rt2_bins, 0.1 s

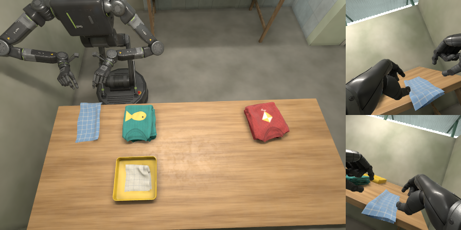R 430 -83 112, 68 42 -60, 66 0 75, 18, tips 15 23 124, 15 70 125, 6 44 74, -10 40 66, -21 39 59. L 428 44 111, 69 -41 -60, -66 0 -75, 18, tips 15 -24 124, 15 -70 126, 6 -44 74, -10 -40 66, -21 -39 60. Base. Camera 1101 498 1074, -42 1 -91, 5 100 -1

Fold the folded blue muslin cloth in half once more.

0 129 129 124 129 124 128 196 128 127 128 128 128 128 128 128 128 128 128 128 128 128 128 129 126 124 128 124 128 198 128 129 128 128 127 128 128 128 128 128 128 128 128 128 128 128 128 128
